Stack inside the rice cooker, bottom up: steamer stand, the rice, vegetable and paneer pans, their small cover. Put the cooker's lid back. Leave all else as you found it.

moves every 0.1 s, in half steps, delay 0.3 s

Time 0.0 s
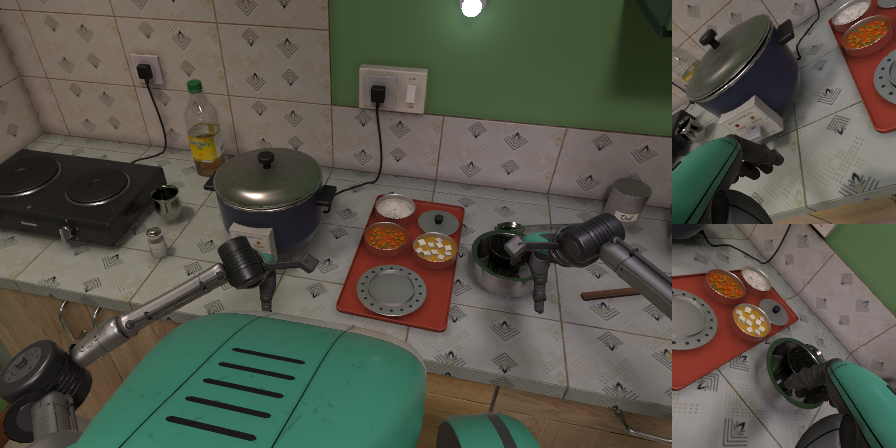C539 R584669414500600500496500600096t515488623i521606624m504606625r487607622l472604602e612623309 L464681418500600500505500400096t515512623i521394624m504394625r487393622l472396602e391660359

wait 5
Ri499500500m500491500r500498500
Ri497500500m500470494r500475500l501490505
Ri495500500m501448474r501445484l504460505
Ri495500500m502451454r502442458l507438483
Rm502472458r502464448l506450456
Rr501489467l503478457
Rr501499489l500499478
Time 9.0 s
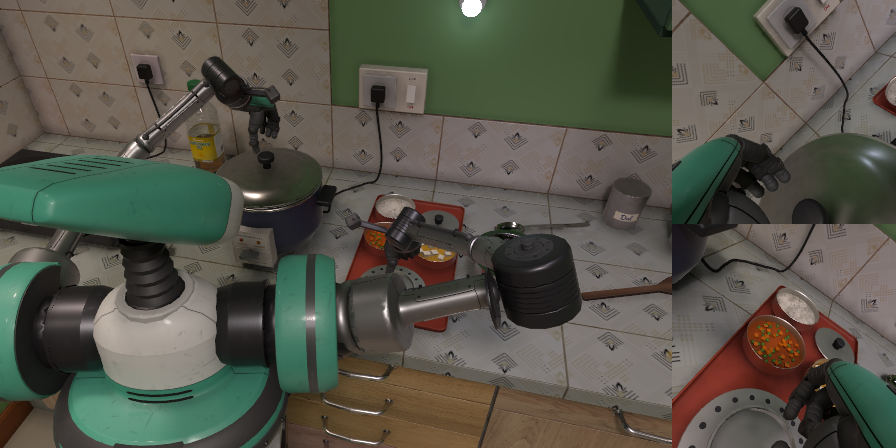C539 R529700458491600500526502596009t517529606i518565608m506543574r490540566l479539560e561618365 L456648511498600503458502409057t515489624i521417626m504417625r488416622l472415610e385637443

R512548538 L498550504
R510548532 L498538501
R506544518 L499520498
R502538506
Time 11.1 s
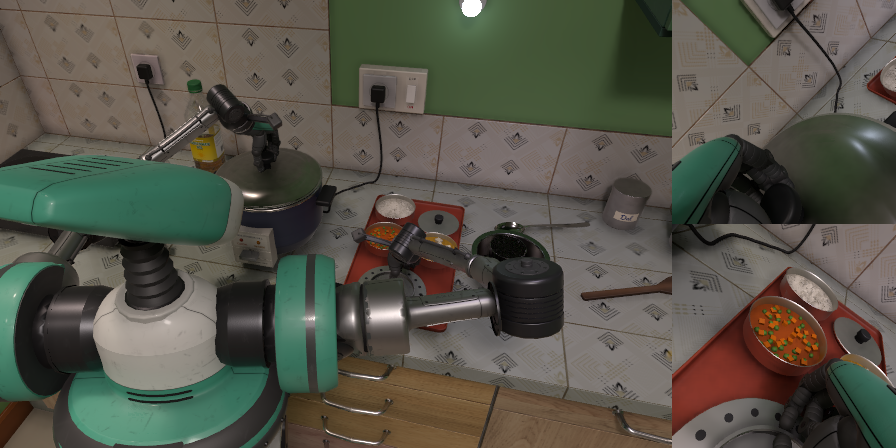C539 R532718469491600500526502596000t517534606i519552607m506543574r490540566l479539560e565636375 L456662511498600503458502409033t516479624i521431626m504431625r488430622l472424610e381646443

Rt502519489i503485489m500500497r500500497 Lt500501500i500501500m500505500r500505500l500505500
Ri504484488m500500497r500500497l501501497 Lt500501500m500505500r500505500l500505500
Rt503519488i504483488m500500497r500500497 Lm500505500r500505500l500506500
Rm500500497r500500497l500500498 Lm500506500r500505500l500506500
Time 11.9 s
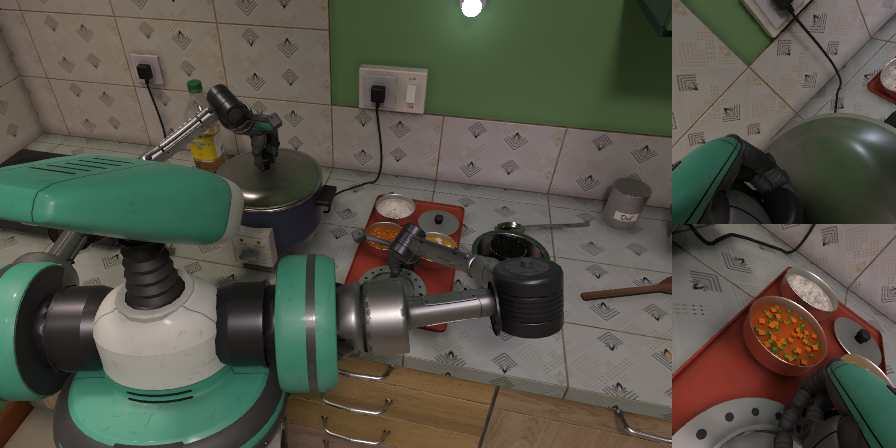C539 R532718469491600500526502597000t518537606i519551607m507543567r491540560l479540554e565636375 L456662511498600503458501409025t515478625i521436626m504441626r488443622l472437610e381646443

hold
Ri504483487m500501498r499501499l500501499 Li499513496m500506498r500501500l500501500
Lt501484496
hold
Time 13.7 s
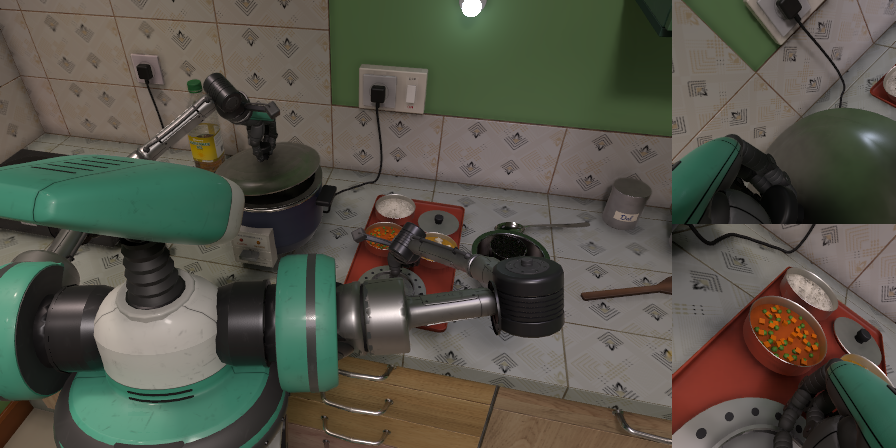C539 R532718469491600500526502596000t518537606i519551607m507544563r490543556l478542551e565636375 L453653511498600503458502409016t515472624i521440624m505442625r488445622l473443610e379641443

R499482498 L388490470498498501500m500508496r501504498
R499462498 L389490468
R500440500 L389490468
R492416506498498501500 L388490470
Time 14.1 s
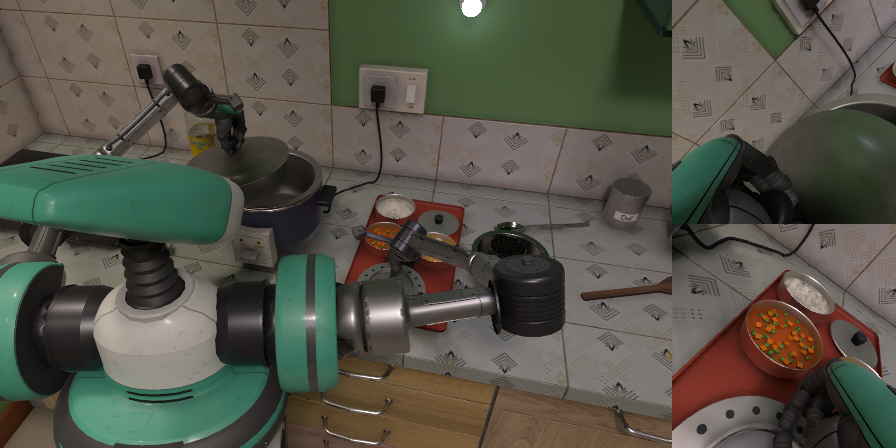C539 R532715469491600500526502596000t518537606i519551607m507544563r490543556l478542551e565634374 L433649505498600503459502409014t516471623i521443624m504440626r487443623l473443610e360644440

R481404511498496501500 L386488468t497487496
R461402525499490498500 L386490468e424508451
R448408537499486498500 L389488468e425500446
R438410544500484500500 L393490470e435504446
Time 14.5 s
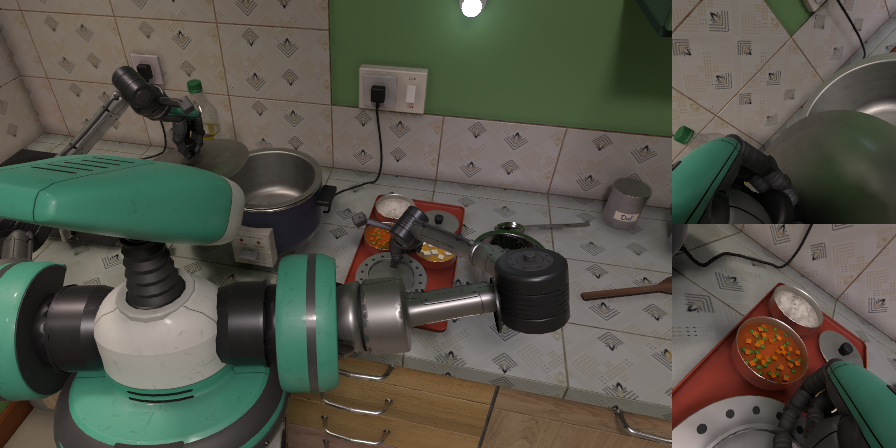C539 R531702470491600500525502597000t518537606i519551607m507544563r490543556l478542551e564629372 L411647500497600503459502409014t516471623i521443624m504440625r488443622l473443610e344647432

R436412545500484500500 L401490475500498500500e444504449
R436414545500484500500 L422492480e458502459
R432416546500482500500 L445494485
R429416548500482500500 L471494491t497487497i499502500m501509496r500505498
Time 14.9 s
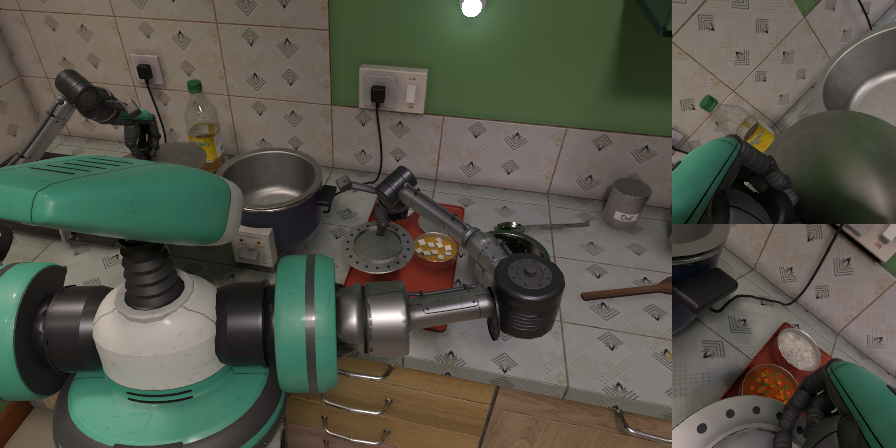C539 R520684477491600499516502599000t518537606i519551607m507544563r490543556l478542551e564649384 L388645494498600503459502409014t516471623i521443624m504440625r488443622l473443610e330648421

R424420549500482500500
R419432552500482500500 L499498498498500501500
R415442556500482500500
R410460559500484500500
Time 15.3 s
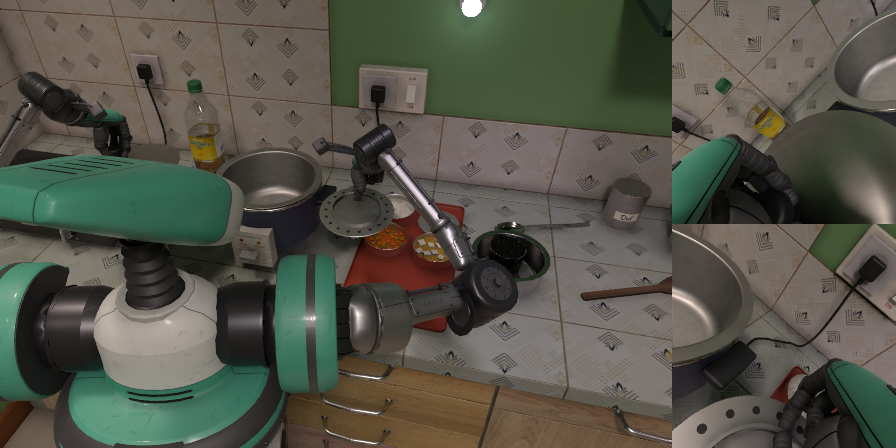C539 R506667487491600498503503600000t518537606i519551607m507544563r490543556l478542551e552662408 L378644491498600503460502408014t516471623i521443624m504440625r487443622l473443610e326648417

R406474562500486500500
R403492564500486500500
R403506564502488499500 Lt496487496i500502499
R405518563503488500500
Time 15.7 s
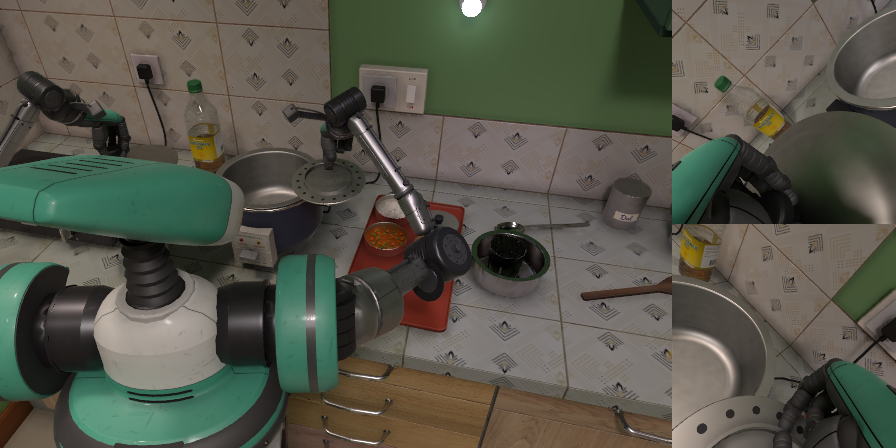C539 R489657499491600496491503600000t518537606i519551607m507544563r490543556l478542551e537659427 L378644491497600502460501408014t516471624i521443625m504440625r487443622l473443610e326648417

R405524563501490502500
R406526562501490502500
R413526557501490502500
R432520546
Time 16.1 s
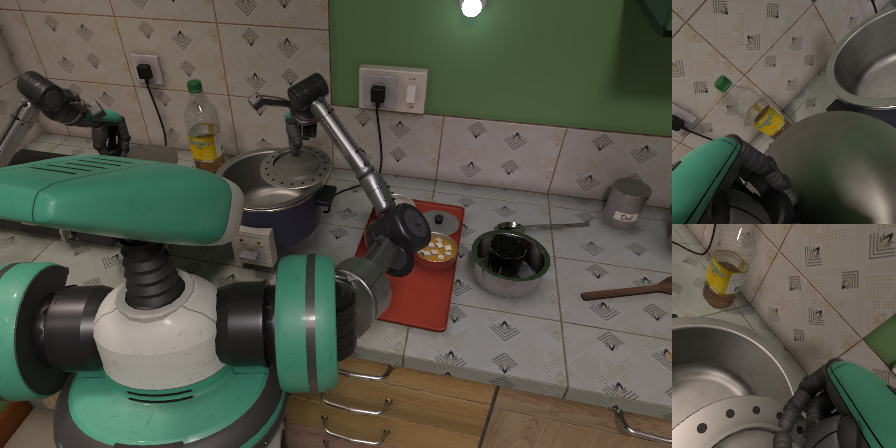C539 R469658512492600495482503598000t518537606i519551607m507544563r490543556l478542551e520656437 L378644491497600502460501408015t515471624i521442624m504440625r487443622l473443610e326648418

R454514532503496500500
R478508518 Lt496487496m501510495r501506497
hold
R503498500
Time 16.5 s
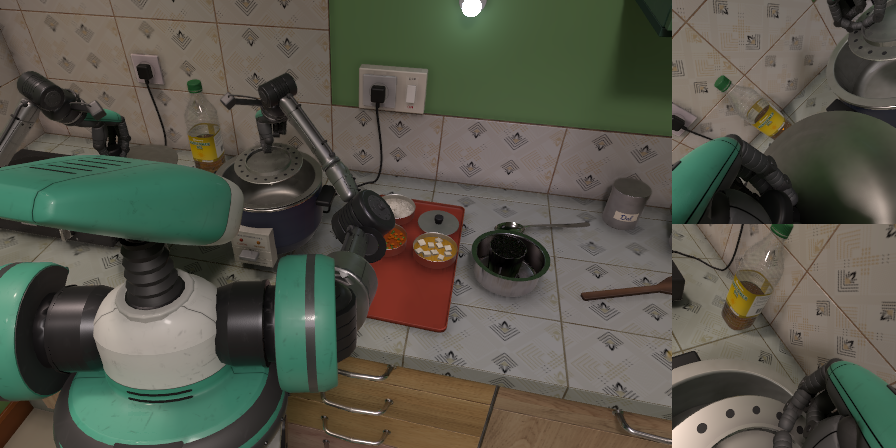C539 R453663523492600494476504597000t518537606i519551607m507544563r490543556l478542551e507653442 L378644491497600502460501408015t515471623i521442624m504440625r487443622l473443610e326648418

hold
hold
hold
R500498497
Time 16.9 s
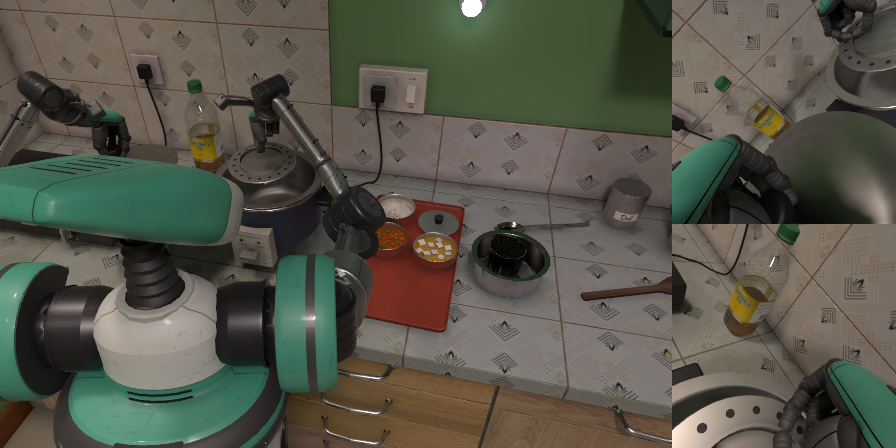C539 R451664525493600495475503597000t518537606i519551607m507544563r490543556l478542551e506653442 L378644491497600503460501408015t515471623i521443624m505441625r487444622l473443610e326648418

Rt501519488i504483486m500501500 Lt495487497i500501500
hold
hold
hold
R504524499501500502500
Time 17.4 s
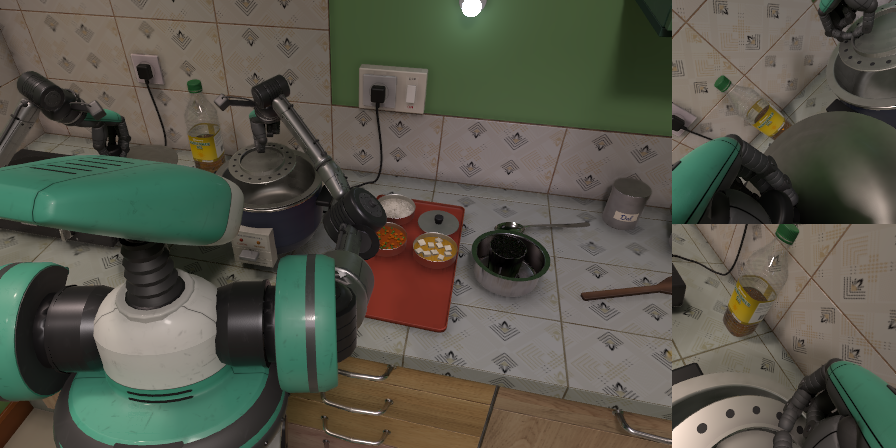C539 R452664525492600496475502597000t518538606i519551608m507545563r490543556l478542551e506653442 L378644491497600502460501408015t515471624i521442624m505441625r487444622l473443610e326648417

R510552500504500502500e525534487
R514580502507500503500e535550480
R514588502508500501500e533554477
R508598501507500503500e525556477
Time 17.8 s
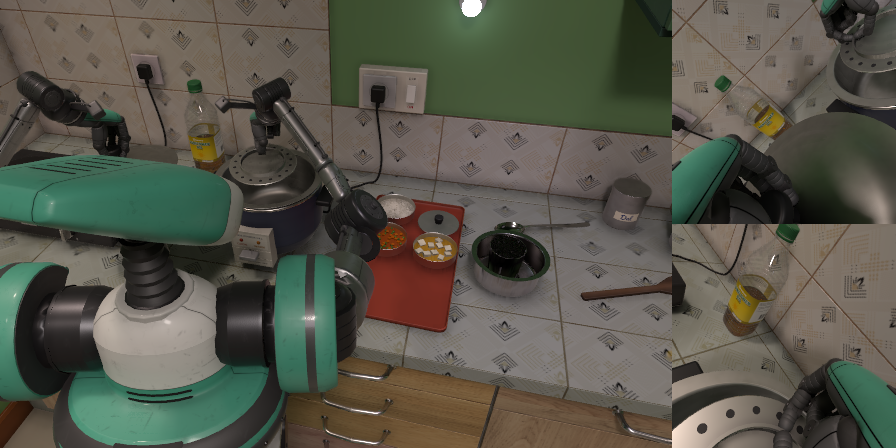C539 R452669525492600497475501597000t518538606i519552608m507545563r490543556l478542551e508657441 L378644491497600502460501408015t515471624i521442625m505440625r487444622l473443610e326648417

R503594500
R499584498503500500500
R499568498
R500548497
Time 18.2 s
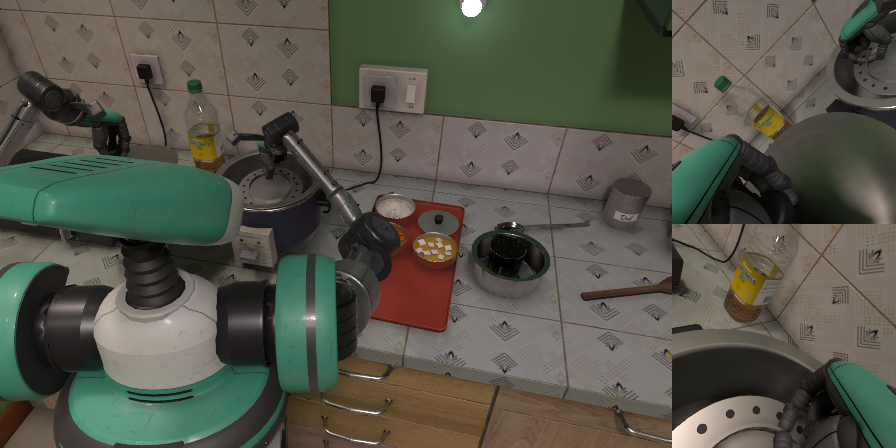C539 R454688526490600502476496597000t518538606i519551608m507545563r490543556l478542551e513667437 L378644491497600502460501408015t515471624i521442625m505440625r487444622l473443610e326648417

R502534499
R502526499
R499526498501500502500t501514491i503486489
R499516498t500505498i501495497
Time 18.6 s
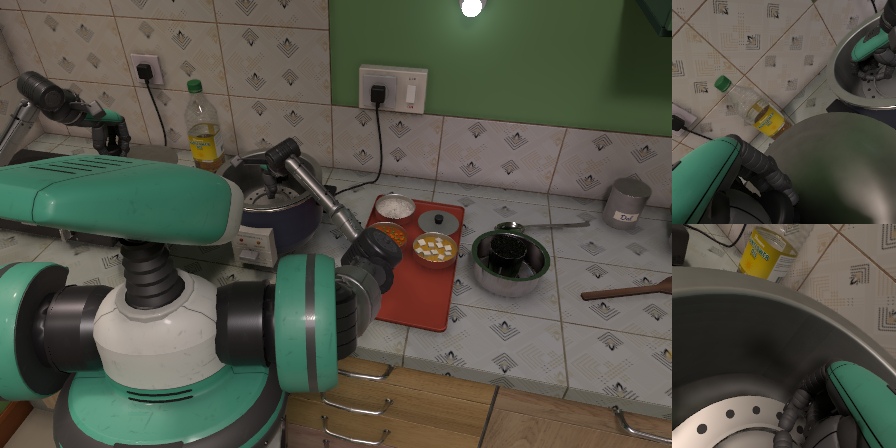C539 R454700526491600503476495597000t518538606i519552608m507545563r490543556l478542551e514673434 L378644491497600502460501408015t514471624i521442625m505440625r487444622l473443610e326648417

Rt500499500i500501500
Rt500498500
Rt500498500i499502500
Rt500497500i499502500 Lm500511494r502507497
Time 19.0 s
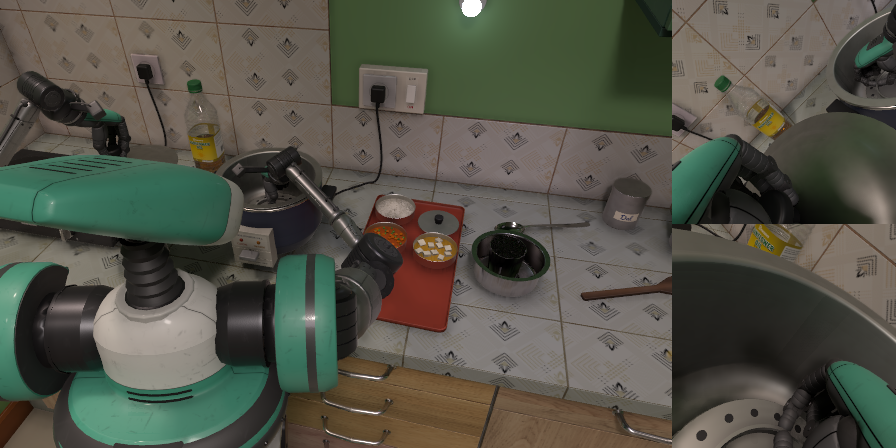C539 R454703526490599503476494597000t518537607i519552608m507545563r490543556l478542551e514674433 L378644491497600502460501408015t514471624i521442625m505440625r487444622l473443610e326648417

Rt500495500i499507500m500499502r500499501l500499501
Rt500496500i499508500m500501504r500499502l500498504
Rt500499500m500498507r500498506l500499503
Rm500498508r500499504l501499505
Rr500497504
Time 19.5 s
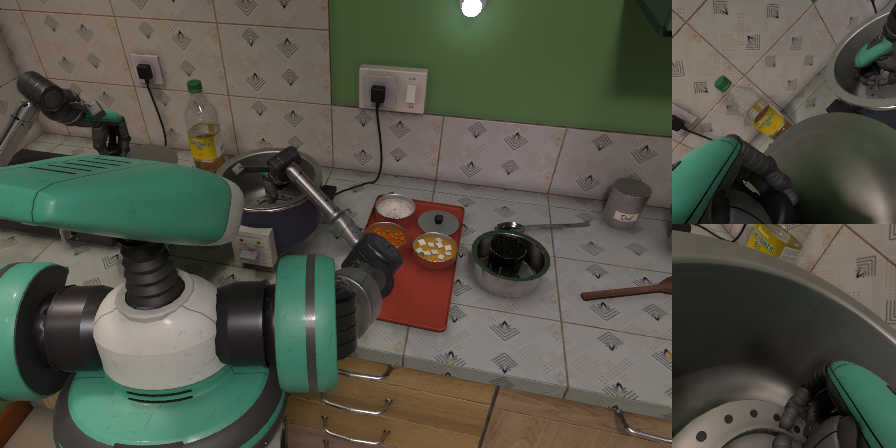C539 R454703525490599503476494597004t518532607i518558608m507545564r490543556l478541552e514674433 L378644491497600502460501408015t514472624i521442625m504441625r488444622l473443610e326648417

R502498499r500498504l501499504
Rm499501502l500500502
Rl500500502
R500498500r500501501
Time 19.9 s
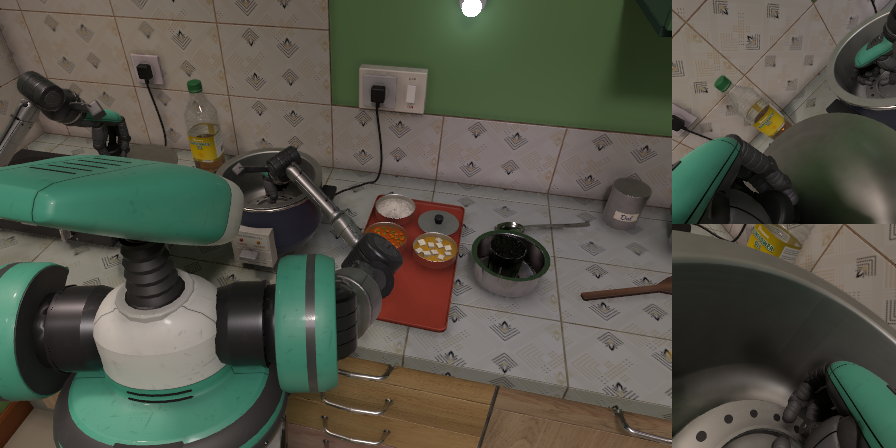C539 R454703525490599503476494597005t518532607i518562608m507543572r490540562l479539557e514674433 L378644491497600502460501408015t514472624i521442624m504441625r488444622l473443610e326648417

Rm500500501r500501501
Rr500501501
R499494498
R499474498499500498500
R500448500499500496500
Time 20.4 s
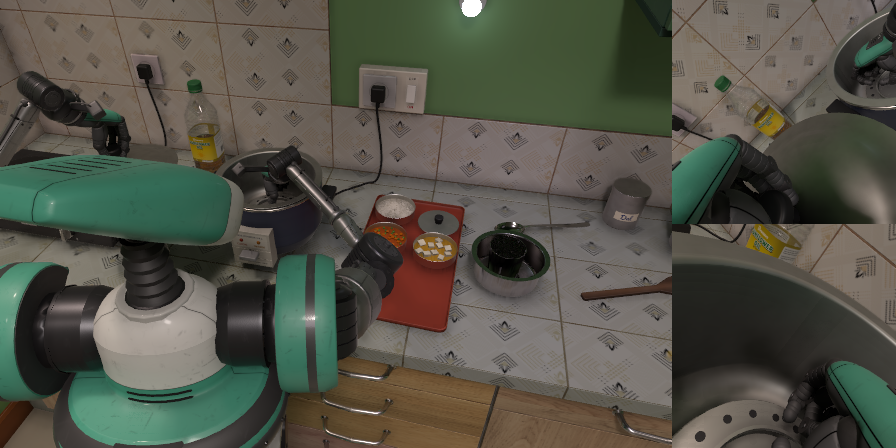C539 R454703526490599503476494597005t518532607i518562608m506543574r490540565l479539560e514674433 L378644491497600502460501408015t514472624i521442624m504441625r488444622l473443610e326648417

R500418500498500494500
R502400499497500492500
R502388499497502492500
R509388499497504492500e487434524
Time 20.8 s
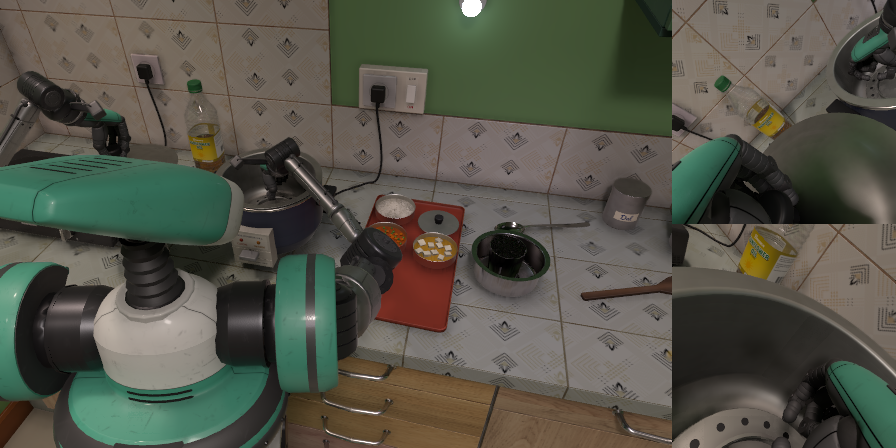C539 R454694526492600503476496597005t518532607i518562608m506543574r490540566l479539560e513670436 L378644491497600502460501408015t514472624i521442624m504441625r488444622l473443610e326648417

R527394500497512492500
R549406500497520492500t500497500i500502500
R569432500498530494500t499491500i499508500
R584460501499536498500t499487501i498513500
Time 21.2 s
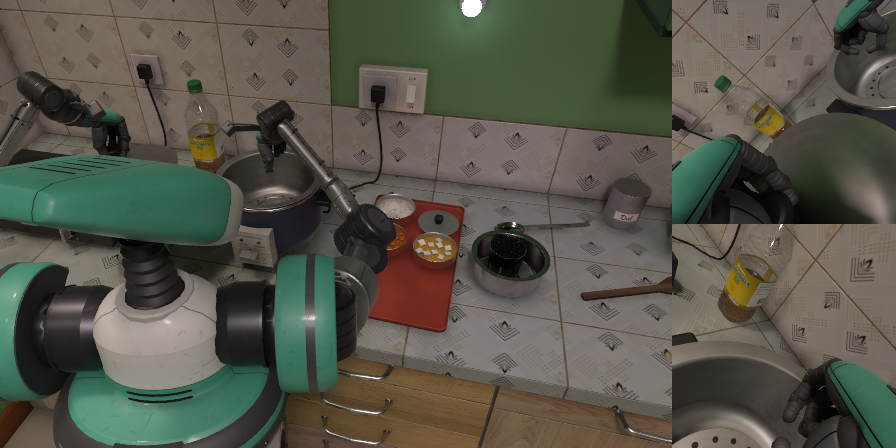C539 R456672526497600501479499598005t518532607i518562608m506543574r490540566l479539560e511658440 L378644491497600502460501408015t514472624i521442624m504441625r488444622l473443610e326648417

R593484503500538500500t498486502i498514501
R593494503500538500500
R592500501499538498500t499495501
R592500501499538498500
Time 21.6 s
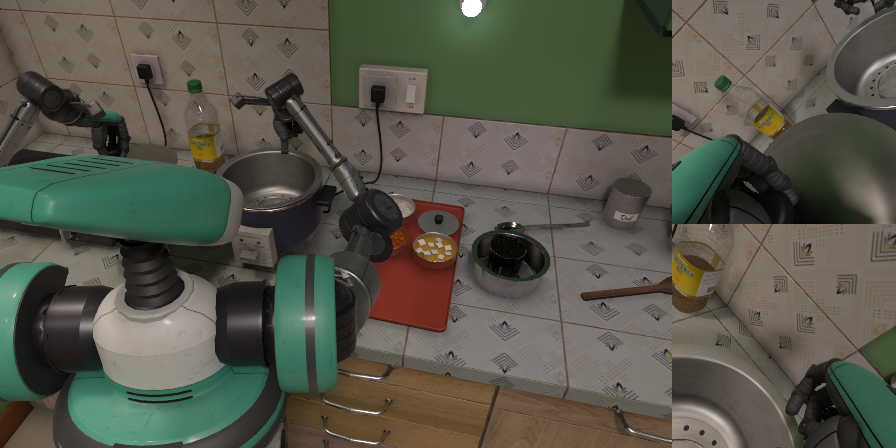C539 R472662526499600500502500600024t516519608i516575609m506544574r490540566l479539560e516653440 L378644491497600503460501408015t514472624i521442624m504441625r488444622l473443610e326648417

R592500501500540500500e532492487
R590500502500540500500
R592502501500538500500
R592508501500538500500
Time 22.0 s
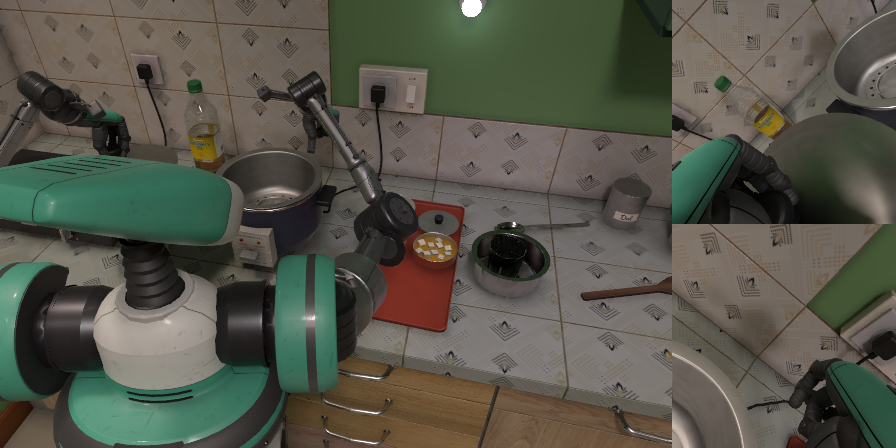C539 R491662526500600500529500596031t515515609i516579609m506544574r490540566l479539560e522653437 L378644491497600502460501408015t514472624i521442624m504441625r488444622l473443610e326648417

R592520501499538498500
R587536502499538498500
R584556501500536500500
R577572502500534500500
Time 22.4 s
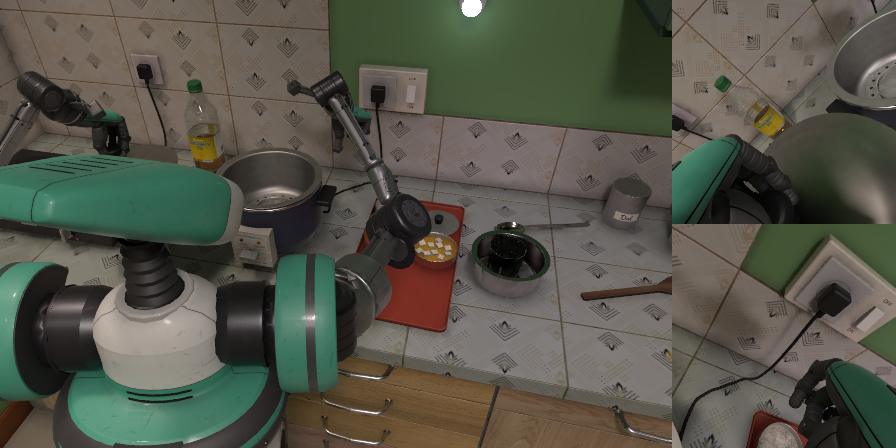C539 R510664526499600500554501584031t515515609i516579609m506544574r490540566l479539560e527652435 L378644491497600502460501408015t514472624i521442624m504441625r488444622l473443610e326648417

R569588500500528500500
R556596502502524499500e517530483
R546598502502520499500
R539592499500516500500
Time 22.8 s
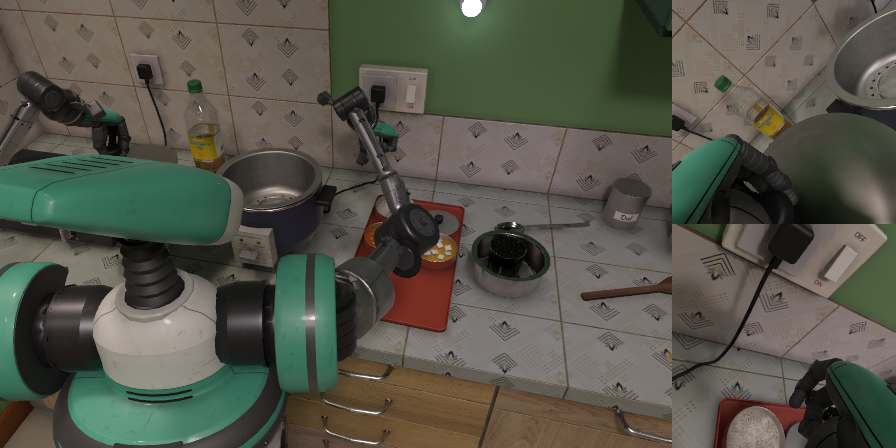C539 R526678526499600499572501569031t515515609i516579609m506544574r490540566l479539560e530657432 L378644491497600503460501408015t514472624i521442624m504441625r488444622l473443610e326648417

R529574499500512500500
R519552499500508500500
R509526499
Lt497487496m501512494
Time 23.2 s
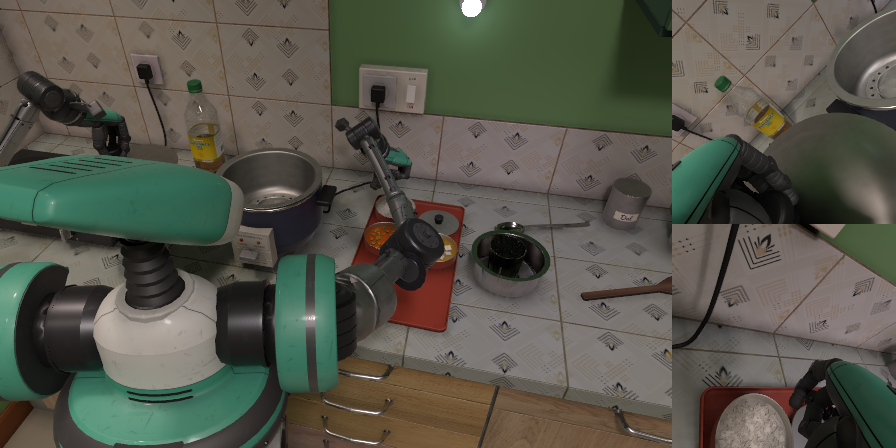C539 R534696526500600500580500560031t515515609i516579609m506544574r490540566l479539560e532663429 L378644491497600502460501408015t514472624i521442624m504441625r488444622l473443610e326648417

hold
hold
Ri500501500
Rt501496504i500507503m500501505r500500501
Rt501483510i500523505m499512524r499501515l501499504
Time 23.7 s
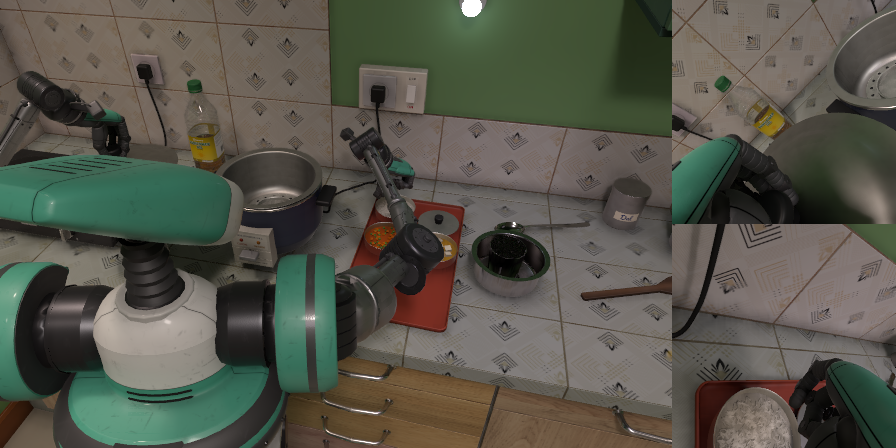C539 R535700526500600500581500559031t515515609i516579609m506544574r490540566l479539560e532665428 L378644491497600503460501408015t514472624i521443624m504441625r488444622l473443610e326648417

Rt501468508i503538501m498546539r497523541l499506529
Rt499459496i505536496m498577528r496565544l494540545
Rt497467489i505526492m499572506r497587519l490579522
Rt498482489r500565496l490574495
Rt500494495l495543479
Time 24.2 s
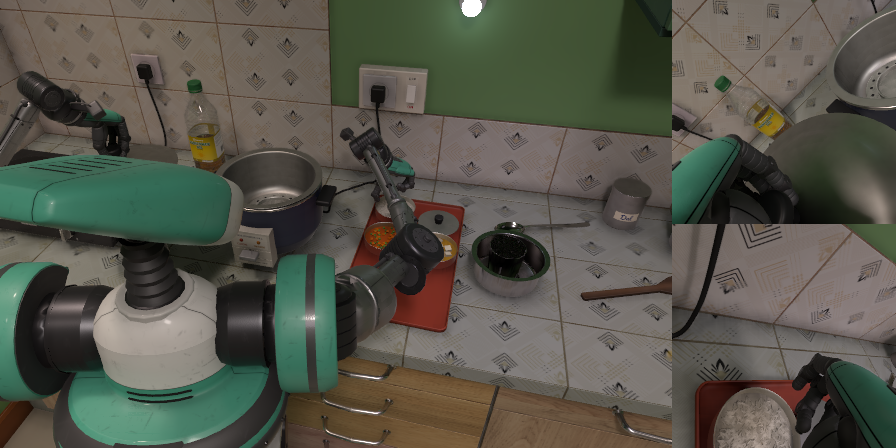C539 R535700526500600500581500559096t517482618i518617612m504588616r487565609l477547593e532665428 L378644491497600502460501408015t514472624i521443624m504441625r488444622l473443610e326648417

Rt501498497r501508495l500514487
R500502500t500503503i500498503m500498503r501498502l503503498
R497518500500498500500t500502500i500499501m500500501r500497503
R496538498500494500500t500507504i500496503m500498501
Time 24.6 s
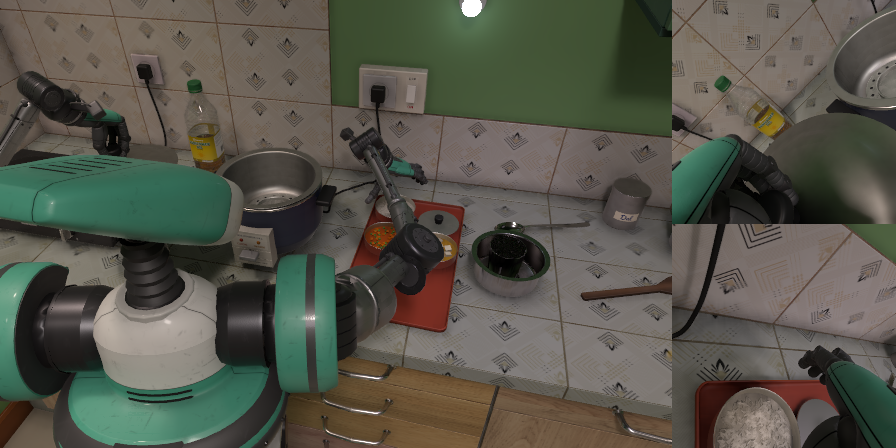C539 R535700526500600500581500559096t515464607i521629607m504630608r487630605l468622586e532665428 L378644491497600502460501408015t514472624i521443624m504441625r488444622l473443610e326648417

R496552498t500502501i500499501
R500556500t500505504i500497503m500497502
R500550500t500511507i500494504m500495503
R499540498t500499499i500499500m500501500
